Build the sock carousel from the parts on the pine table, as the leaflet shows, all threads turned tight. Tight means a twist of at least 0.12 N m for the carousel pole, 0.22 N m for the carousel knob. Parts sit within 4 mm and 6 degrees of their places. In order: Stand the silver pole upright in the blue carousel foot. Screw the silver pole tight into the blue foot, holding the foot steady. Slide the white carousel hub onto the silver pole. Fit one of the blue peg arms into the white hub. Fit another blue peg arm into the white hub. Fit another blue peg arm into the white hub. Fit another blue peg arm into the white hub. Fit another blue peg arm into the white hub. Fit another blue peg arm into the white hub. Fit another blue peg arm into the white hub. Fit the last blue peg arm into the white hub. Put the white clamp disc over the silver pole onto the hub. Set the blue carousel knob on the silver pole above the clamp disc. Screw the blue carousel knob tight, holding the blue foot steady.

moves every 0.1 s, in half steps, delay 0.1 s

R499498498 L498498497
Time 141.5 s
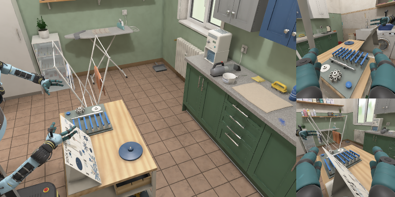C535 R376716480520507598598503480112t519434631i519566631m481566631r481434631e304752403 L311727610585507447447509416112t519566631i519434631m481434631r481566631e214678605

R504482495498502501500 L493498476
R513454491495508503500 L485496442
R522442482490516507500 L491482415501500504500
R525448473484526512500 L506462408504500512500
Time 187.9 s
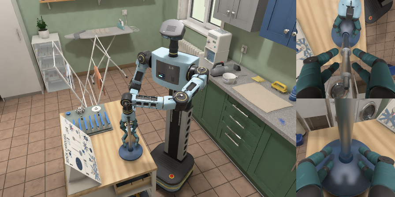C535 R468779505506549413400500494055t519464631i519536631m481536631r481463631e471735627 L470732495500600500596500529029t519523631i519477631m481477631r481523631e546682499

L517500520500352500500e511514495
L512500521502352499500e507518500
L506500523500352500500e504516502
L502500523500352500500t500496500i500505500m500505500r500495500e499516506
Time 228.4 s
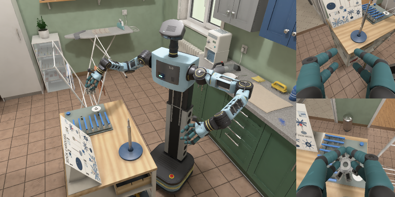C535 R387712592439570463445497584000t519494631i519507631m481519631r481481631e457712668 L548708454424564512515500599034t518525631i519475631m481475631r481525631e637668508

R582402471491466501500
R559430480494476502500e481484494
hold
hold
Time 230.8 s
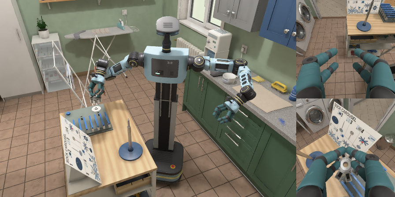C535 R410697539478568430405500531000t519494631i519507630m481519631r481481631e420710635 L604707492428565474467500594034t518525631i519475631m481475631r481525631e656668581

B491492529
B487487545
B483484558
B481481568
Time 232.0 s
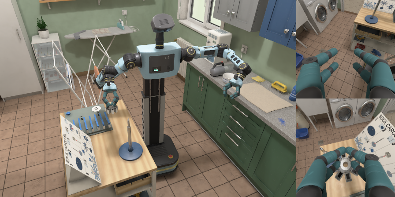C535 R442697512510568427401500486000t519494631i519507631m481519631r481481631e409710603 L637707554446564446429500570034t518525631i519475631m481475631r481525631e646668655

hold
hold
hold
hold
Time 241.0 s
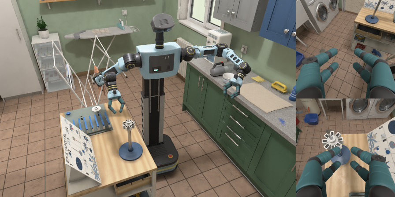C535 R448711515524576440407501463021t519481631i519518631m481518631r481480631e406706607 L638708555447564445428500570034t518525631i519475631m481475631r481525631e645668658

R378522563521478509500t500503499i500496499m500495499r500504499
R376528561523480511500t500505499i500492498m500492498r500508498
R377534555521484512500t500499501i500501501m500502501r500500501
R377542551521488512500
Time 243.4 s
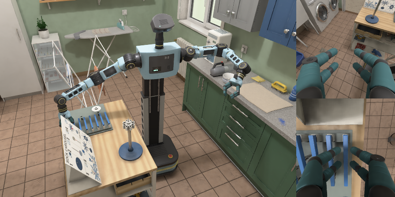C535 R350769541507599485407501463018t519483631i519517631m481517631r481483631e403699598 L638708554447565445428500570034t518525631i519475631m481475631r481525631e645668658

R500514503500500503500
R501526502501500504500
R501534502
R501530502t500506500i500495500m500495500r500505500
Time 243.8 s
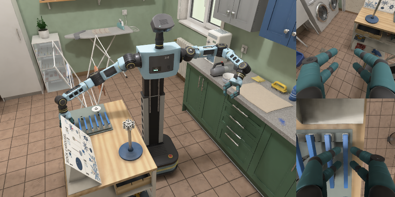C535 R350771541506599485407500463018t519483631i519517631m481517631r481483631e403700598 L638708555447565445428500570034t518525631i519475631m481475631r481525631e645668658

R500520503
R500510503t500506500i500495500m500494500r500505500
Rt500501500i500495500m500494500r500505500
Ri500499500m500499500r500505500
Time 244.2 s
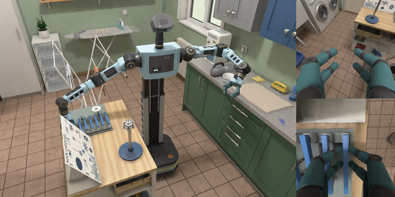C535 R350775541505599485407499463009t519488632i519513631m481513632r481487631e404701596 L638708554447565445428500570034t518525631i519475631m481475631r481525631e645668658

Rt500510496i500488495m500487494r500512495
Rt500519491i500476487m500475486r500523487
Rt500524487i500467479m500466478r500532479
hold
R500492503
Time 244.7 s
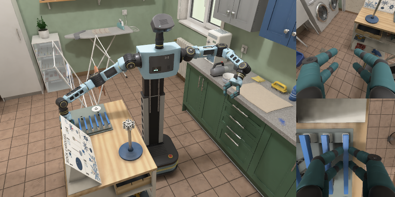C535 R351775541505599485407499463005t519490631i519512631m481511631r481490631e404701596 L638708554447565445428500570034t518525631i519475631m481475631r481525631e645668658

R500482503t500522488
R500472503
R500460503e488484521
R499440508
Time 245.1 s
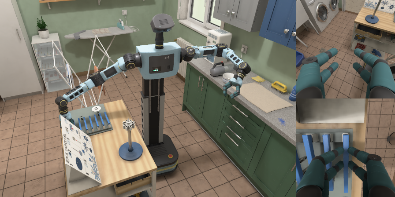C535 R350772541505599485407499463005t519490631i519512631m481511631r481490631e404701598 L638708555447565445428500570034t518525631i519475631m481475631r481525631e645668658

R502422513
R526412519500498497500t500516490i500475483
R554410521500494497500
R581410521502488496500
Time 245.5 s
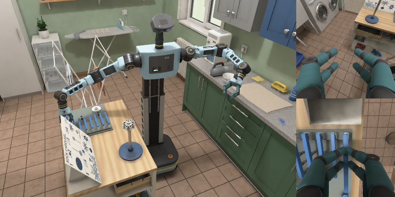C535 R352759543506599485407499462000t519495629i519506629m481511631r481490631e401698605 L637708554447565445428500570034t518525631i519475631m481475631r481525631e645668658

R597412522502484496500
R604414522503482493500
R607416522504482492500
R609418518504484492500e507502534
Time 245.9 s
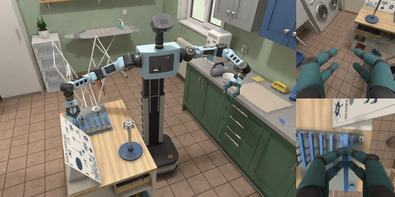C535 R368744546508599486411501454000t519495628i519506629m481511631r481490631e403700618 L638708555447565445428500570034t518525631i519475631m481475631r481525631e645668658

R610422513504486492500e505500524
R614426505503488493500e502500513
R615430497504490495500
R618436487502492496500m500468479
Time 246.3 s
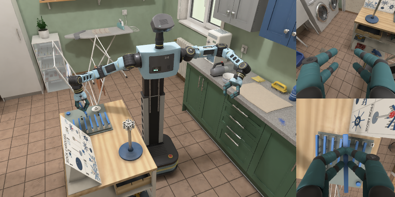C535 R387731548511599488415503447000t519494628i519506629m481511631r481490631e404700623 L638708555447565445428500570034t518525631i519475631m481475631r481525631e645668658

R620442479e489484478
R622450467502500499500e481468470
R623456462e479462456
R622462455502504499500e479462439
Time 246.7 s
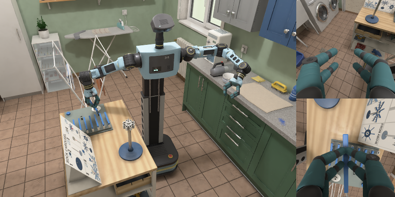C535 R407721544511599490416503446000t519494628i519506629m481511631r481490631e402698620 L638708555447565445428500570034t518525631i519475631m481475631r481525631e645668658

R621464449500506500500e481460425
R621468443500508500500e481448415
R619472440498510501500
R618474438498512501500
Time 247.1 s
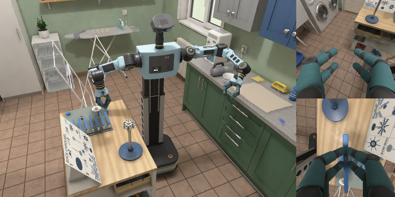C535 R428716535509599490414503449000t519494629i519506629m481511631r481490631e399691609 L638708555447565445428500570034t518525631i519475631m481475631r481525631e645668658

R618474438498512501500
R618476438498512501500
R615480438498510501500
R595494444498508501500
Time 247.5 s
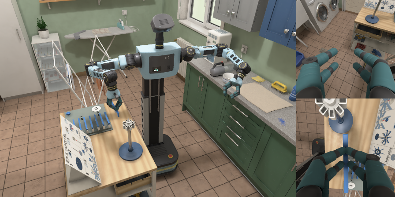C535 R448712524506599490411501455000t519494629i519506629m481511631r481490631e399676591 L638708555447565445428500570034t518525631i519475631m481475631r481525631e645668658

R572508456
R540512474
R518506487
hold
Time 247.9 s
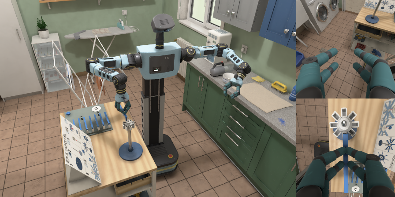C535 R460713516504599490410500457000t519494629i519506629m481511631r481490631e404662578 L638708554447565445428500570034t518525631i519475631m481475631r481525631e645668658

hold
hold
R498500501
hold
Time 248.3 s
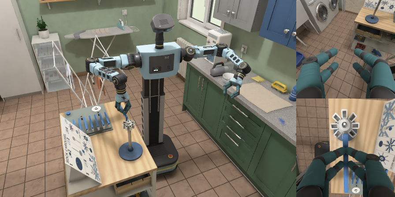C535 R460713516505599489410500457000t519494629i519506629m481511631r481490631e404662577 L638708555447565445428500570034t518525631i519475631m481475631r481525631e645668658

hold
R497498502
hold
hold
R498500501
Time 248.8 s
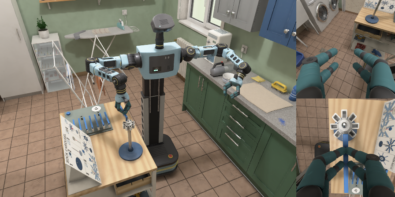C535 R460713516505599489410500457000t519494629i519506629m481511631r481490631e404662578 L638708555447564445428500570034t518525631i519475631m481475631r481525631e645668658

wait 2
R500502503
R500506503500498500500
R501510504
R500512503
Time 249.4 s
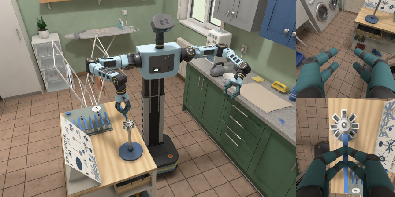C535 R460713516505599489410500457000t519494629i519506629m481511631r481490631e404662578 L638708555447564445428500570034t518525631i519475631m481475631r481525631e645668658

R500514503
R498514501
R498514501
R498512501
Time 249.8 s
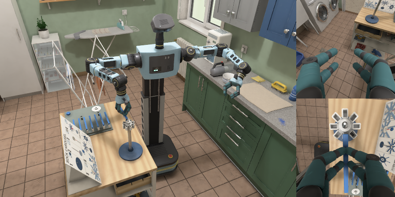C535 R460716516506599489410500456000t519494629i519506629m481511631r481490631e404662578 L638708555447564445428500570034t518525631i519475631m481475631r481525631e645668658

R500512503
R500512503
R500514503
R498514501
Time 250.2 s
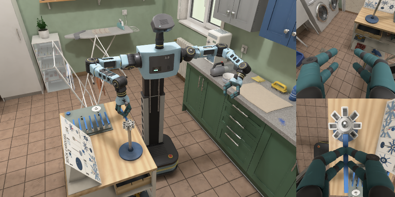C535 R460718516505599489410500456000t519494629i519506629m481511631r481490631e404662577 L638708555447564445428500570034t518525631i519475631m481475631r481525631e645668658

R498516501
R498518501500498500500
R498520501
R497500500503500500500
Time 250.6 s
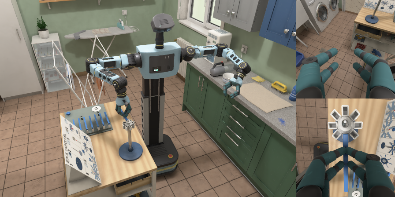C535 R460719516506599488410500456000t519494628i519506628m481511631r481490631e404663578 L638708555447564445428500570034t518525631i519475631m481475631r481525631e645668658

hold
hold
hold
R498500501
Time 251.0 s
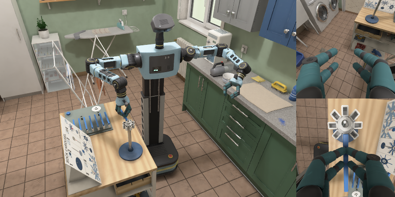C535 R460719516506599488410500456000t519494628i519507628m481511631r481490631e404663578 L638708554447564445428500570034t518525631i519475631m481475631r481525631e645668658

hold
R498502501
R498506501
R497512502
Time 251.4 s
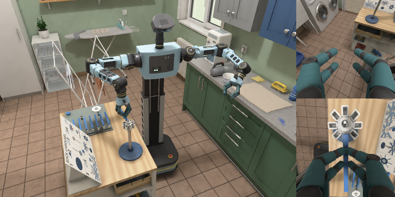C535 R460719516506599489410500456000t519494628i519507628m481511631r481490631e404663578 L638708555447564445428500570034t518525631i519475631m481475631r481525631e645668658

R497516502
R496518501
R497500500500500500500
R499500498503500500500
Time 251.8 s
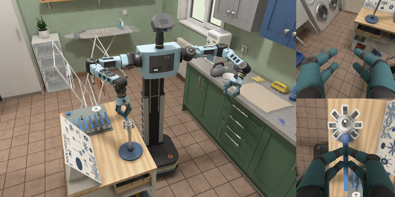C535 R460720516506599487410500456000t519494628i519507628m481511631r481490631e404663578 L638708555447564445428500570034t518525631i519475631m481475631r481525631e645668658

R499500498
hold
hold
R498502501
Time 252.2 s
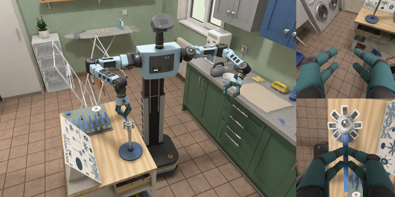C535 R460719516506599488410500456000t519494628i519507628m481511631r481490631e404663578 L638708555447564445428500570034t518525631i519475631m481475631r481525631e645668658

hold
R505502504501510502500
R513502508501524502500
R521502509501536502500
R524502510501542502500
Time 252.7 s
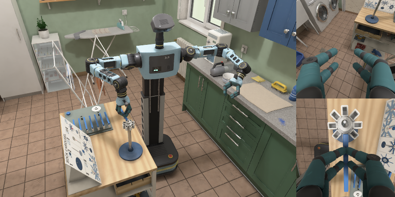C535 R461719516505599487408500461000t519494628i519507628m481511631r481490631e404662577 L638708555447564445428500570034t518525631i519475631m481475631r481525631e645668658

R526502509503542500500
R526502506503544500500
R525502504502544499500
R527502503500544500500
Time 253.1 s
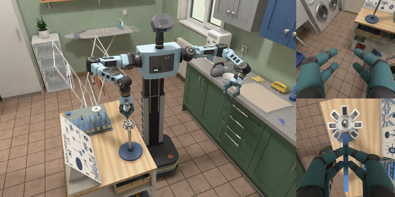C535 R465719518501599487401499484000t519494628i519507628m481511631r481490631e407659574 L638708555447564445428500570034t518525631i519475631m481475631r481525631e645668658

R526502501500542500500
R526502499500542500500t500515492i500477486m500470482r500528482
R520502498500534500500t500507497i500489495m500486494r500514494
R512500499t500499500i500501500m500501500r500499500
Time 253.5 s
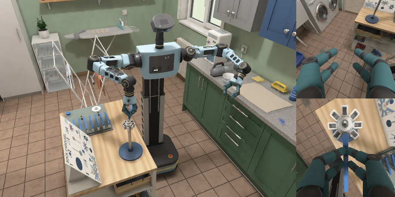C535 R470719518498599487400499510000t519494628i519507628m481511631r481490631e410655570 L638708555447564445428500570034t518525631i519475631m481475631r481525631e645668658

Rt500497500i500503500m500503500r500497500
Rt500495500i500505500m500504499r500496499
R497478502i500504500m500503499
R495450503t500496501i500504501m500503500r500497500e496498505
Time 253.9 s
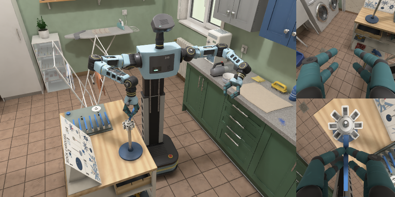C535 R472719517496599487402499519001t519491628i519509628m481514631r481486631e412653569 L638708555447564445428500570034t518525631i519475631m481475631r481525631e645668658

R470440514t500495502i500504502
R434454525t500495502i500505502r500498500
R399480535t500496502r500498501
R379502540t500497501i500503501
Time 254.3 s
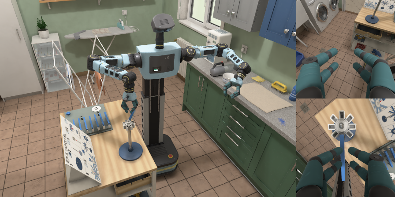C535 R468711519497599487402499518012t519486630i519514630m481517631r481484631e408656573 L638708555447564445428500570034t518525631i519475631m481475631r481525631e645668658

R371522543499492496500i500502501
R371534540497484492500i500502501
R375544538492476489500e485642624
R376548536490472485500
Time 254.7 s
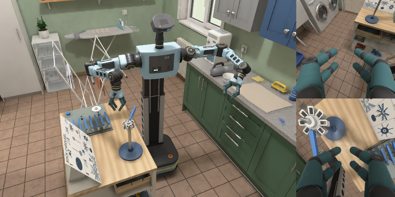C535 R447713525501599486401503515018t519483631i519517631m481517631r481482631e399677590 L638708555447564445428500570034t518525631i519475631m481475631r481525631e645668658

R373552536487472485500
R372554537487472485500
R373556536487474489500
R375558535490474493500
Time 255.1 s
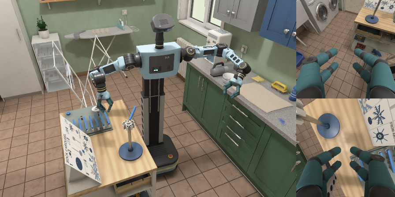C535 R426721530514597480401514498018t519483631i519517631m481517631r481482631e401697610 L638708555447564445428500570034t518525631i519475631m481475631r481525631e645668658

R377560534492476496500
R377562534493478500500e512510541
R379564534496480505500
R382564535497482510500
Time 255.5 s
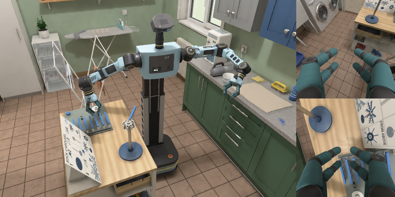C535 R406731536522595477403518482018t519483631i519517631m481517631r481482631e405703620 L638708555447564445428500570034t518525631i519475631m481475631r481525631e645668658

R384566533502484513500
R384568533503486518500
R386568532507486520500
R386570532506488523500
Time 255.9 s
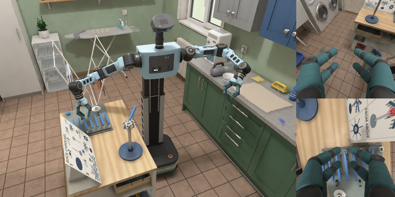C535 R386742541519596479405513473018t519483631i519517631m481517631r481482631e405702622 L638708555447564445428500570034t518525631i519475631m481475631r481525631e645668658

R389572530508488521500
R394578527508488521500
R414584514507490517500e491490463
R443588499505492514500e494496457
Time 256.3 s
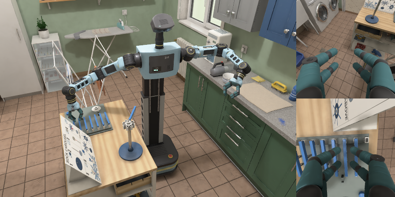C535 R367755546510598484406504466018t519483631i519517631m481517631r481482631e403700619 L638708555447564445428500570034t518525631i519475631m481475631r481525631e645668658

R470568489
R487540492
hold
hold
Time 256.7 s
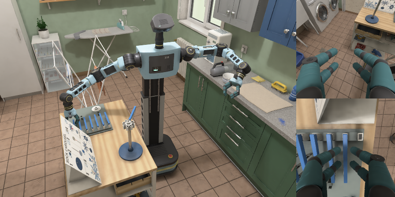C535 R359767545506599487407501463018t519483631i519517631m481517631r481482631e402700612 L638708554447565445428500570034t518525631i519475631m481475631r481525631e645668658

hold
hold
hold
R501516502497500500500
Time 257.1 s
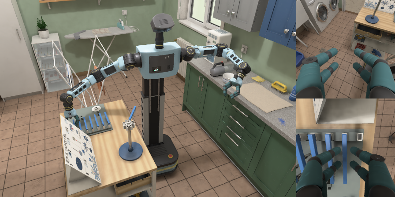C535 R359768545505599486407500463018t519483631i519517631m481517631r481482631e402700612 L638708555447565445428500570034t518525631i519475631m481475631r481525631e645668658

R504532502496502498500
R504542502
R504536502t500504500i500495500m500495500r500506500
R501524502
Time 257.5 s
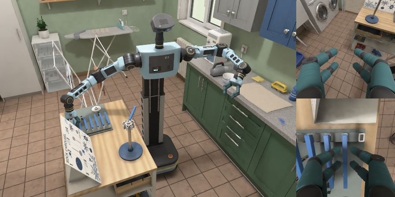C535 R360772545506599485407500463018t519483631i519517631m481517631r481482631e403702611 L638708555447565445428500570034t518525631i519475631m481475631r481525631e645668658

R501512502t500504500i500495500m500495500r500506500
Rt500504500i500495500m500495500r500506499
R500502503t500499500i500495500m500499500r500501499
Rt500503498i500493497m500493497r500508497
